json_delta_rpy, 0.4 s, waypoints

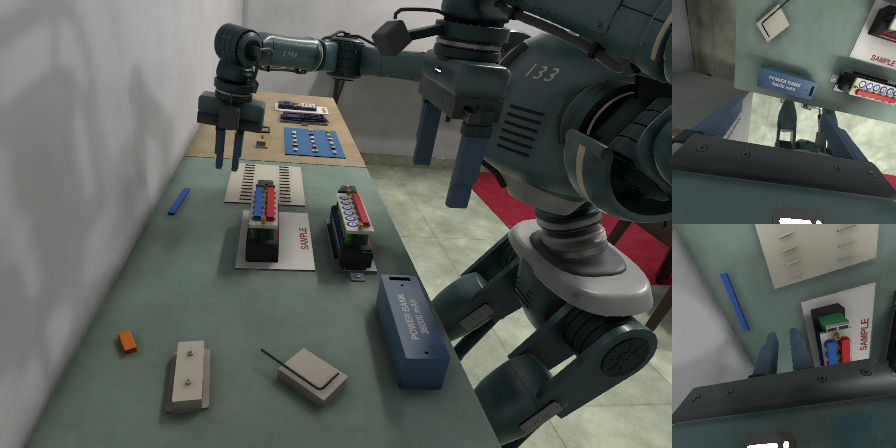R 561 -151 109, 9 0 -100, -99 6 -9, 18. L 301 218 251, 0 0 -100, 0 -100 0, 110. Base. Camera 488 665 417, -16 -87 -46, -99 12 11

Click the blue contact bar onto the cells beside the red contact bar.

{"right": {"position": {"x": 86.2, "y": -38.8, "z": -27.3}, "rotation": {"roll": -0.2, "pitch": -5.7, "yaw": -1.3}}, "left": {"position": {"x": 0.0, "y": 0.0, "z": -0.1}}}
